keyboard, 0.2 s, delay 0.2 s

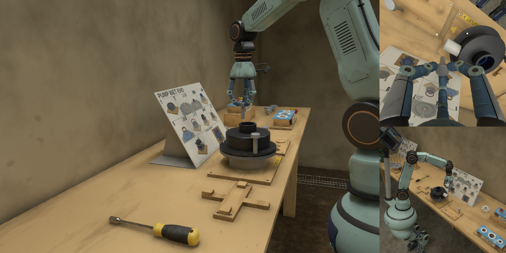R 192 163 1054, 0 100 1, -45 1 -89, 22, tips 0 -20 145, 16 9 145, -16 9 145. Base. Camera 372, -1 23 97, 100 4 0

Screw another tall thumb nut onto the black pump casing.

> a27 f1 s29 q19 x15
